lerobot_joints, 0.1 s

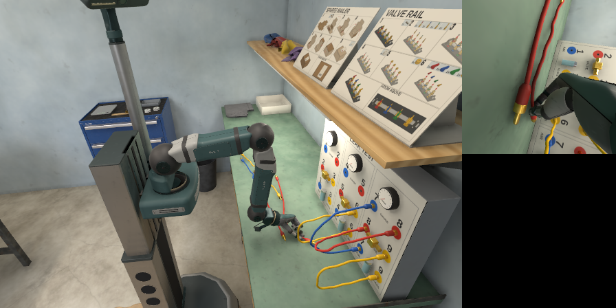R joints 1 73 115 -70 -66, 574 -34 16, 58 -56 -59, 70 72 0, 0, tips 15 37 126, 16 54 126, 7 44 65. Torso joints 780. Base. Camera 264 -769 909, 3 86 -52, 100 -7 -6
{"j1.pos": 1.1, "j2.pos": 73.4, "j3.pos": 114.9, "j4.pos": -70.4, "j5.pos": -66.1, "grip.pos": 0, "thumb_x.pos": 15.5, "thumb_y.pos": 36.9, "thumb_z.pos": 125.9, "index_x.pos": 16.4, "index_y.pos": 53.9, "index_z.pos": 126.1, "middle_x.pos": 6.6, "middle_y.pos": 44.0, "middle_z.pos": 64.7, "t1.pos": 780.3, "forward.pos": 0.0, "left.pos": 0.0, "turn_left.pos": 0.0}

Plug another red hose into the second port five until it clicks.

{"j1.pos": 0.0, "j2.pos": 67.7, "j3.pos": 115.8, "j4.pos": -62.8, "j5.pos": -71.9, "grip.pos": 0, "thumb_x.pos": 19.4, "thumb_y.pos": 73.4, "thumb_z.pos": 107.8, "index_x.pos": 22.8, "index_y.pos": 22.0, "index_z.pos": 108.1, "middle_x.pos": 6.6, "middle_y.pos": 44.9, "middle_z.pos": 62.8, "t1.pos": 780.4, "forward.pos": 0.2, "left.pos": 0.0, "turn_left.pos": 0.0}
